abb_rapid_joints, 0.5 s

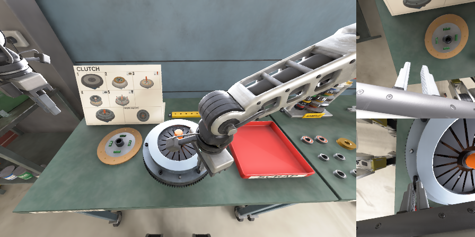R joints 113 25 -115 133 -84 65 -11, 272 -71 142, 0 0 -100, 92 38 0, 5. L joints 83 73 -68 94 -90 106 1, 419 419 232, -1 -1 -100, -34 -94 1, 24. Torso joints 464. Base. Head 0 45. Camera 121 0 489, 71 0 -71, 0 -100 0
T_ROB_R: MoveAbsJ [113.2,25.2,-115.1,133.1,-83.6,65.2,-10.7], vmax, fine, tool0;
T_ROB_R: g_MoveTo 5.4;
T_ROB_L: MoveAbsJ [83.3,73.0,-67.8,94.5,-90.3,106.2,1.3], vmax, fine, tool0;
T_ROB_L: g_MoveTo 23.7;
Set_torso [463.6];
Set_base [0.0,0.0,0.0];
Set_head [0.1,45.0];

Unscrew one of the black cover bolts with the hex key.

T_ROB_R: MoveAbsJ [112.4,25.1,-115.6,132.8,-84.7,64.9,-12.8], vmax, fine, tool0;
T_ROB_R: g_MoveTo 0.4;
Set_base [0.0,0.1,0.0];
